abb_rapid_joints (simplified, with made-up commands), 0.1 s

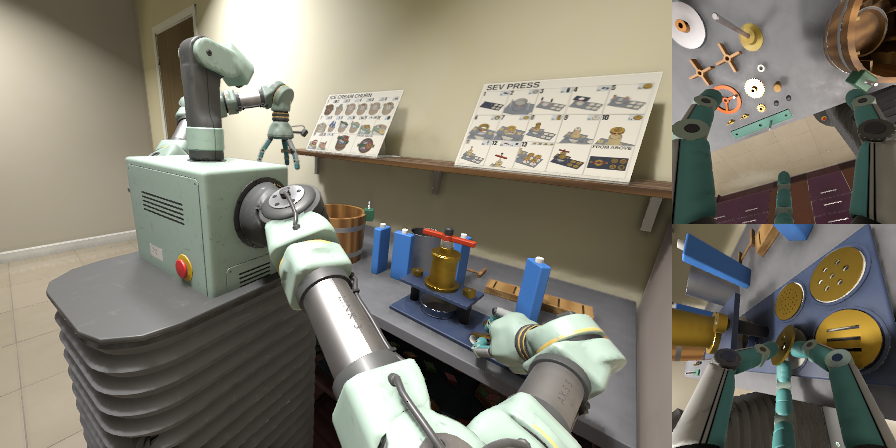R joints 119 129 -117 114 -80 64 -74, 302 -495 838, 71 44 -54, -46 -29 -84, 16, tips 0 -16 146, 14 8 146, -14 8 146. L joints 133 42 -114 80 -106 127 -101, 501 307 1094, 0 0 -100, 0 -100 0, 142, tips 0 82 147, 71 -41 147, -71 -41 147. Torso joints 248. Base. Camera -304 -548 1213, 77 57 -28, 60 -80 4
T_ROB_R: MoveAbsJ [118.7,128.8,-117.4,114.1,-80.4,63.5,-73.8], v10, fine, tool0;
T_ROB_R: g_MoveTo 16.5;
T_ROB_R: Set_thumb [0.0,-16.1,146.4];
T_ROB_R: Set_index [14.1,8.4,146.5];
T_ROB_R: Set_middle [-14.1,8.1,146.2];
T_ROB_L: MoveAbsJ [132.9,41.6,-114.2,79.8,-105.6,126.9,-100.6], v10, fine, tool0;
T_ROB_L: g_MoveTo 142.1;
T_ROB_L: Set_thumb [0.0,82.0,146.6];
T_ROB_L: Set_index [71.1,-41.1,146.5];
T_ROB_L: Set_middle [-71.1,-41.0,146.5];
Set_torso [247.7];
Set_base [0.0,0.0,0.0];

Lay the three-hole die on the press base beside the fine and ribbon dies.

T_ROB_R: MoveAbsJ [118.3,129.2,-116.8,113.8,-80.0,64.2,-74.8], v30, fine, tool0;
T_ROB_R: g_MoveTo 16.4;
T_ROB_R: Set_thumb [0.0,-16.4,146.4];
T_ROB_R: Set_index [14.1,8.4,146.4];
T_ROB_R: Set_middle [-14.2,7.8,146.2];
